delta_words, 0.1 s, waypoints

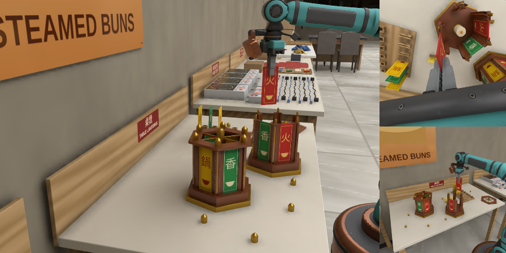R 308 225 1431, 0 100 0, 25 0 -97, 2. Camera 580, 0 29 96, 100 0 0

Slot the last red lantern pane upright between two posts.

R down 15 close 2
